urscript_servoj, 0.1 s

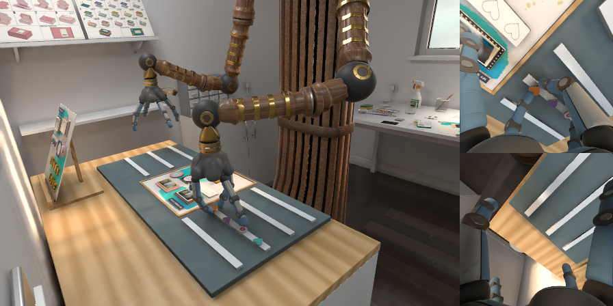R joints 81 12 -65 111 12 -115 -11, 522 -430 156, 0 0 -100, 100 0 0, 195, tips 0 -110 179, 146 0 158, 0 109 178, -146 0 158. L joints 52 38 -88 85 38 -87 34, 643 227 43, 0 0 -100, -100 0 0, 19, tips 0 19 179, 135 0 166, 0 -20 180, -137 0 165. Torso joints 615. Base. Camera 1046 874 505, -55 -75 -36, -79 60 -6
servoj([1.4060, 0.2170, -1.1325, 1.9311, 0.2132, -2.0084, -0.1928]) # right
rq_move(0) # right
set_thumb([0.000, -0.110, 0.179]) # right
set_index([0.146, 0.000, 0.158]) # right
set_middle([0.000, 0.109, 0.178]) # right
set_ring([-0.146, 0.000, 0.158]) # right
servoj([0.9055, 0.6630, -1.5373, 1.4815, 0.6633, -1.5190, 0.5867]) # left
rq_move(230) # left
set_thumb([0.000, 0.019, 0.179]) # left
set_index([0.135, 0.000, 0.166]) # left
set_middle([0.000, -0.020, 0.180]) # left
set_ring([-0.137, 0.000, 0.165]) # left
set_torso([0.615])
set_base([0.000, 0.000, 0.0000])

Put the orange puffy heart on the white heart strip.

set_index([0.145, 0.000, 0.158]) # right
set_ring([-0.146, 0.000, 0.157]) # right
servoj([0.9083, 0.6672, -1.5318, 1.5009, 0.6675, -1.5387, 0.5918]) # left
rq_move(249) # left
set_thumb([0.000, 0.015, 0.178]) # left
set_middle([0.000, -0.014, 0.178]) # left
set_ring([-0.135, 0.000, 0.166]) # left
set_base([0.000, 0.000, 0.0002])
